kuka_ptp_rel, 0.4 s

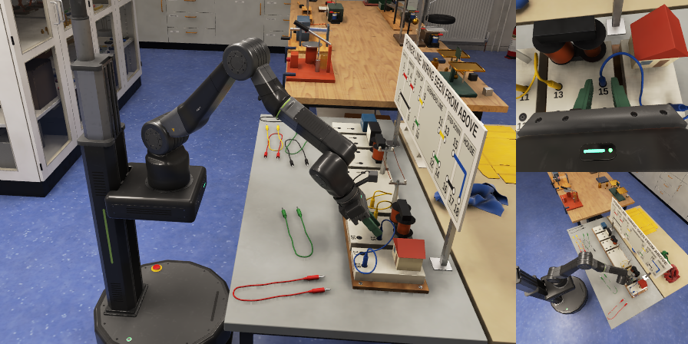R joints 27 53 63 35 31 -53, 717 -320 79, 66 0 -75, 0 -100 1, 30. Torso joints 425. Base. Camera 460 -1435 854, -6 87 -49, 100 7 2

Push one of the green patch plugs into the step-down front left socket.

PTP_REL {A1 0.28, A2 -10.92, A3 9.91, A4 -0.79, A5 4.15, A6 5.55}
